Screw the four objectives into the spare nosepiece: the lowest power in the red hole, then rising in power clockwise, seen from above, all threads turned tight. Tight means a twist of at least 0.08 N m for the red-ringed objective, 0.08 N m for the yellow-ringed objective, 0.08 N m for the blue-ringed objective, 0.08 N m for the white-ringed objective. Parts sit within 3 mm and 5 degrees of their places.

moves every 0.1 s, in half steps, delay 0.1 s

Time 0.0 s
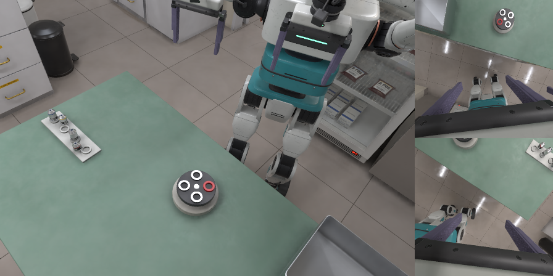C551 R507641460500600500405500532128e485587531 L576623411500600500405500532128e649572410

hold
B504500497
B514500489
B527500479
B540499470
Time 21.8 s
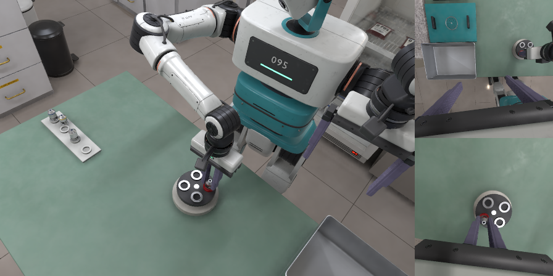C551 R523686360500600500435500576022e477606418 L583623335500600500419500558128e653584341

R496500500500610500500
R496500502500608500500
R496500502500608500500
R496500502500610500500e506480502
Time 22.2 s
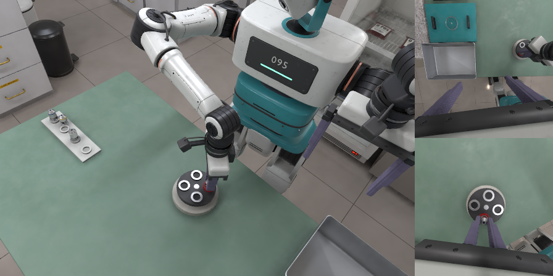C551 R523686360500600500502500600022e478603418 L583623335500600500419500558128e653584341

R496500502500610500500
R496500504500610500500
R496500504500610500500
R498500504500608502500e512474502
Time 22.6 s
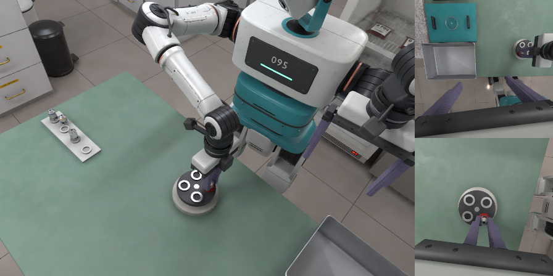C551 R523686360500600500576500565022e479599418 L583623335500600500419500558128e653584341

R498500504502608502500
R498500504502610500500
R498500506502610500500
R498500506502608500500e518472500
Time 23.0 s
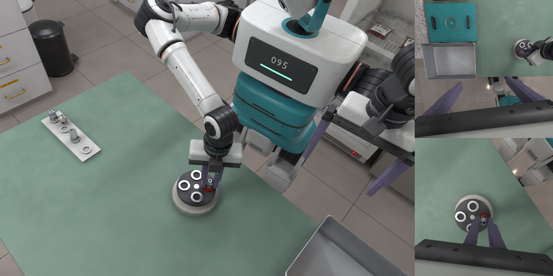C551 R523686360500600499599500488022e481595418 L583623335500600500419500558128e653584341

R500500504502608500500
R500500504502610500500
R500500504502610500500
R500500504502608500500
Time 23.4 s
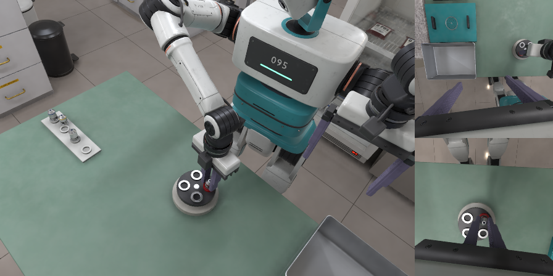C551 R523686360500600499557500418022e485589418 L583623335500600500419500558128e652584341

R500500504500608500500
R500500504500608500500
R500500502502584500500
R500500502502540500500
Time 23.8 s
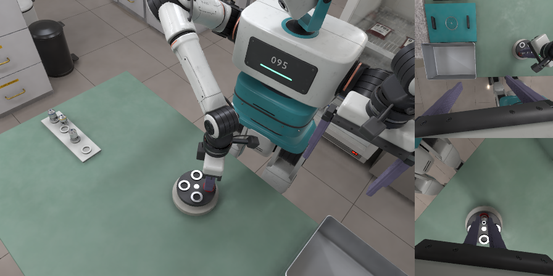C551 R523686360500600499478499403022e490583418 L583623335500600500419500558128e653584341

hold
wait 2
R500500502500500500514
hold
hold
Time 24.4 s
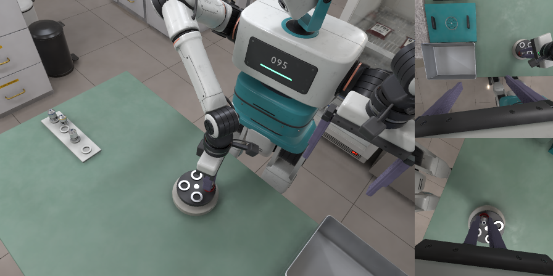C551 R523686360500600500461499408022e492582418 L583623335500600500419500558128e653584341

hold
hold
hold
R500500498500474500500
R500500500500430500500
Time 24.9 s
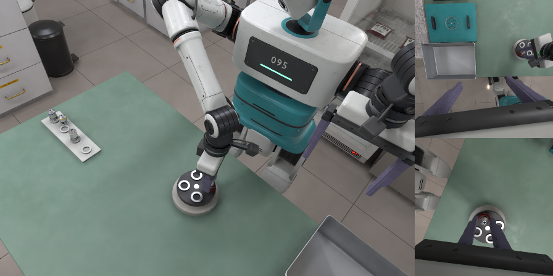C551 R523686360500600500461500408036e492582418 L583623335500600500419500558128e653584341

R500500500500402500500
R500500500500392500500e480522500
R500500500500392500500
R502500500500392500500
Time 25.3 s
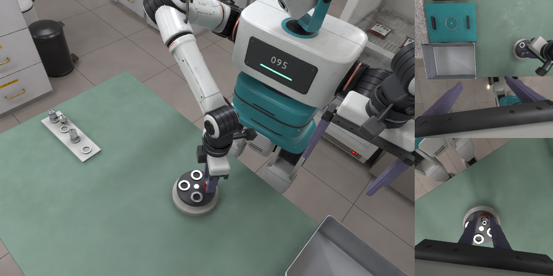C551 R523686360500600500526500404036e487587418 L583623335500600500419500558128e653584341

R500500500500392500500
R500500500500392500500
R500500500500392500500
R500500500500392500500
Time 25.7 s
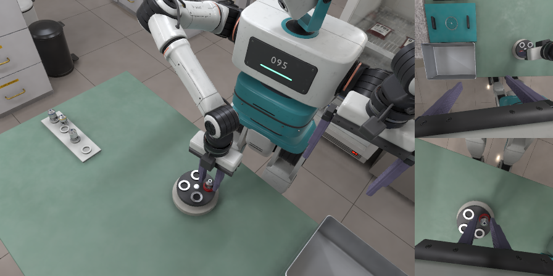C551 R523686360500600500589500455036e483592418 L583623335500600500419500558128e653584341

R500500500500392500500e490518500
R500500500500392500500
R502500500500392500500
R500500500500392500500
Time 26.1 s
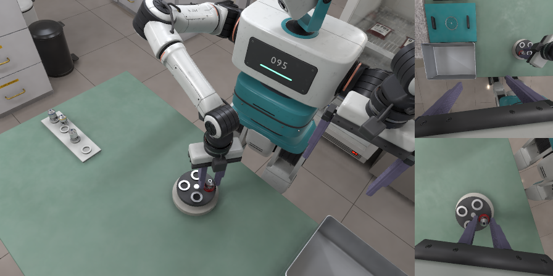C551 R523686360500600500593500536036e480597418 L583623335500600500419500558128e652584341

R500502500502392500500
R500500500500392500500e496512498
R500500500500392500500
R500500500500392500500
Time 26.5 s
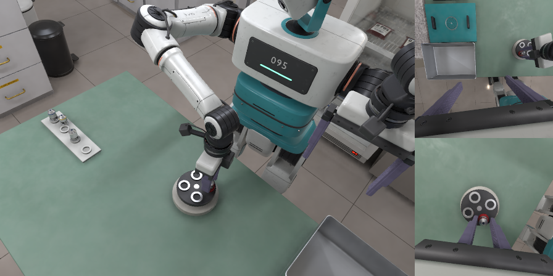C551 R523686360500600500536500593036e478601418 L583623335500600500419500558128e652584341

R500502500500394500500
R498500500500392500500
R500500500500392500500
R500500500500392500500e500506498
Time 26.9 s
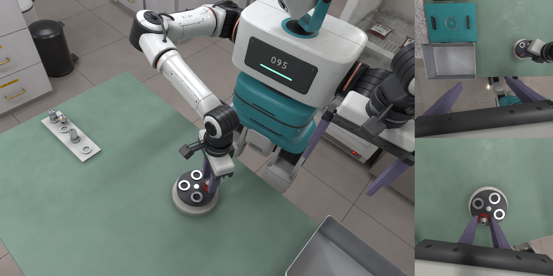C551 R523686360500600500455500589036e476606418 L583623335500600500419500558128e653584341

R500500500500392500500
R500500500500392500500
R500500500500418502500
R500500500500462502500
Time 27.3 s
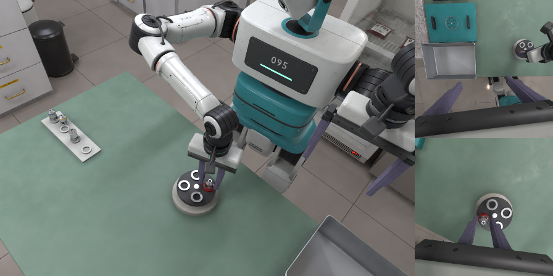C551 R523686360501600500404501526036e476608418 L583623335500600500419500558128e653584341

hold
hold
R500500500500500500500
hold
hold
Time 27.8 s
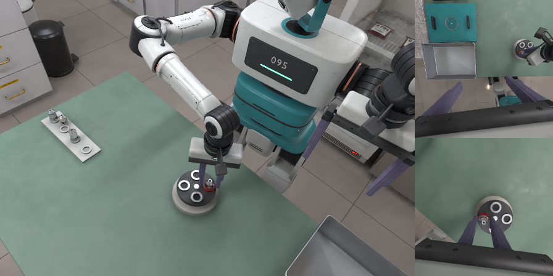C551 R523686360500600500400500509036e476608418 L583623335500600500419500558128e653584341

R500500500500500500464
hold
hold
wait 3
R498500500500526500500
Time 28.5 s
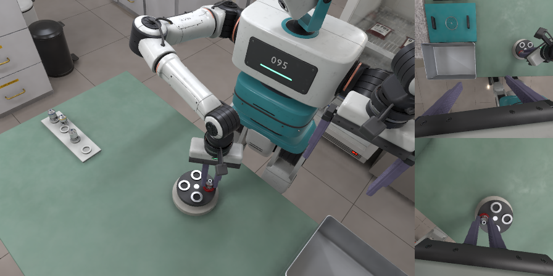C551 R523686360500600500400500509022e476608418 L583623335500600500419500558128e653584341

R498500500500570500500
R498500500500598500500
R498500500500608500500e504480502
R498500500500610500500
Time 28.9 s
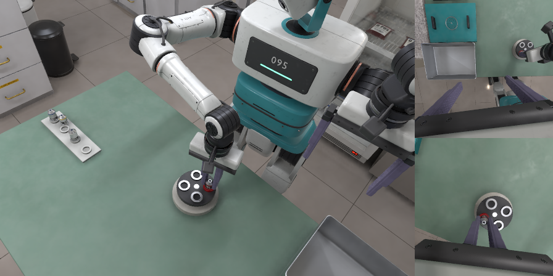C551 R523686360500600500414500552022e476608418 L583623335500600500419500558128e653584341

R496500500500610500500
R496500500500608500500
R496500502500608500500
R496500502500610500500
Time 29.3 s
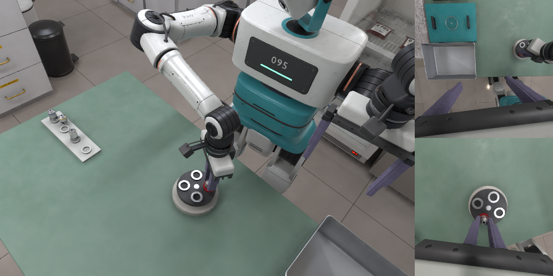C551 R523686360500600500481500598022e477604418 L583623335500600500419500558128e653584341

R496500502500610500500e506478502
R496500502500610500500
R496500504500610500500
R496500504500608502500
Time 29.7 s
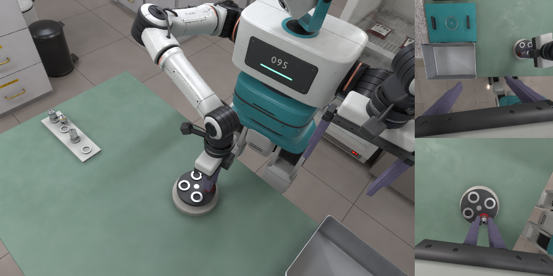C551 R523686360500600500560500580022e479600418 L583623335500600500419500558128e653584341

R496500504502608502500
R498500504502610500500e514474500
R498500506502610500500
R498500506502608500500
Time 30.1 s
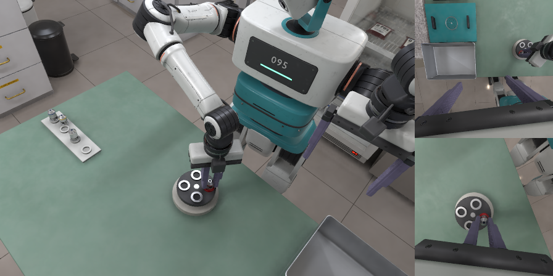C551 R523686359500600499600500509022e481596418 L583623335500600500419500558128e653584341

R498500506502608500500
R500500506502610500500
R500500506502610500500
R500500504502608500500e522472500
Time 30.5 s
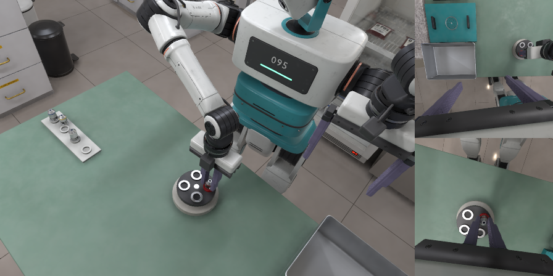C551 R523686360500600499573500432022e484591418 L583623335500600500419500558128e653584341

R500500504502608500500
R502500504500608500500
R502500504500608500500
R502500502500584500500
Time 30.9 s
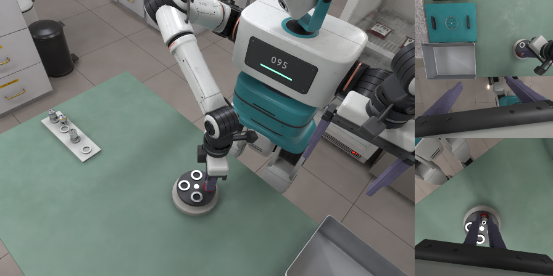C551 R523686360500600500498499400022e489585418 L583623335500600500419500558128e653584341

R500500502500540500500
hold
hold
R500500502500498500514
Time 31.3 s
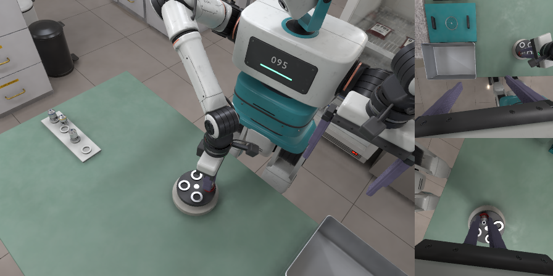C551 R523686360500600500461500408022e491582418 L583623335500600500419500558128e653584341

hold
hold
hold
R500498498500492500500
R502498498500454500500
